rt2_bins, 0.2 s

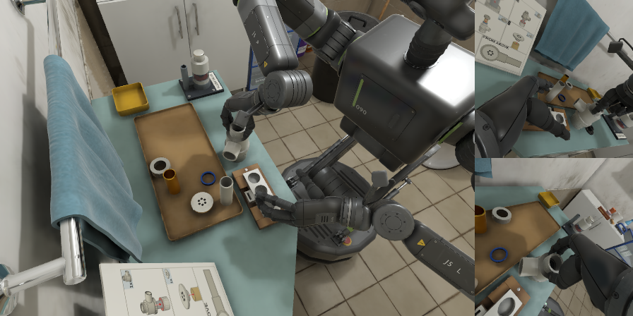R 444 -176 874, 2 -1 -100, 16 -99 1, 32, tips 8 23 123, 25 69 125, 6 71 124, -10 43 56, -22 41 51. L 455 14 875, -1 -94 -34, -100 1 0, 96, tips 15 12 123, 21 -106 124, 4 -106 125, -13 -107 122, -28 -104 102. Base. Camera 714 182 1392, -35 -45 -82, -82 57 4

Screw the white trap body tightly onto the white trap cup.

0 128 128 136 128 128 119 208 128 128 128 128 128 128 128 128 128 128 128 128 128 128 128 128 128 128 128 128 128 0 128 128 128 128 128 128 128 128 128 128 128 128 128 128 128 128 128 128
